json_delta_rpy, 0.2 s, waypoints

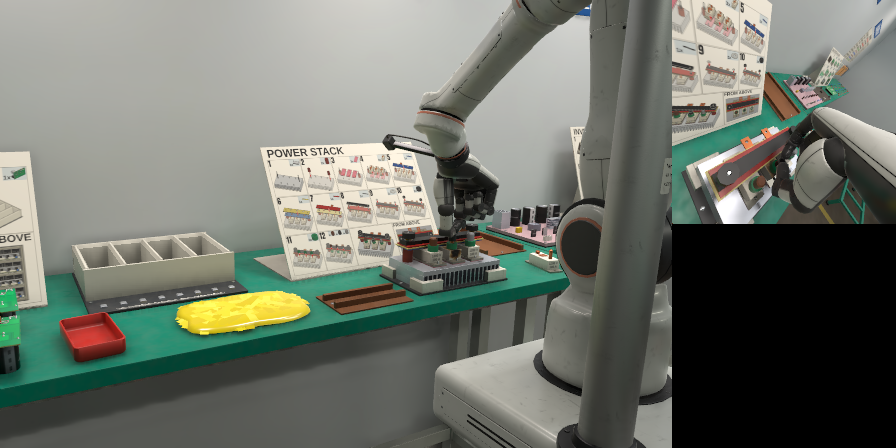R 534 -145 98, 1 -4 -100, 46 -89 4, 0, tips 24 51 155, 26 81 157, 9 61 92, -14 58 82, -30 58 74. Base. Camera -399 670 398, 85 -48 -22, -49 -87 2

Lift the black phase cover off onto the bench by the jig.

{"arm": {"position": {"x": 0.6, "y": 0.3, "z": 18.0}, "thumb": {"thumb_x": 1.1, "thumb_y": 3.6, "thumb_z": -2.4}, "index": {"index_x": 0.1, "index_y": -3.1, "index_z": -1.5}, "middle": {"middle_x": 0.0, "middle_y": 1.6, "middle_z": -2.4}, "ring": {"ring_x": -1.0, "ring_y": 0.7, "ring_z": -1.2}, "little": {"little_x": 0.0, "little_y": 0.9, "little_z": -2.0}}}
